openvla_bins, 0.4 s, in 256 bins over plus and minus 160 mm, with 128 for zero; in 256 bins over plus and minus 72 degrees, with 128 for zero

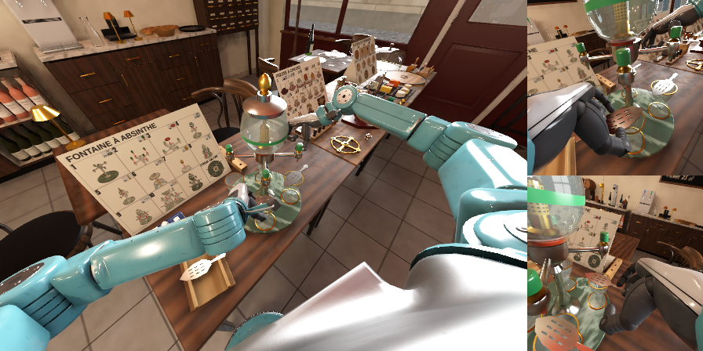R 91 -99 620, -33 86 39, -76 -49 43, 25, tips 16 19 107, 17 75 108, 6 43 74. L -15 85 498, 46 42 78, 44 65 -61, 22, tips 17 -21 107, 17 -71 108, 6 -45 64. Base. Camera 573, 0 -67 -74

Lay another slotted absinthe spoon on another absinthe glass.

128 128 128 128 128 128 68 128 128 128 128 128 128 128 128 128 139 123 140 128 109 108 46 128 128 128 128 127 129 128 128 131 128 128 128
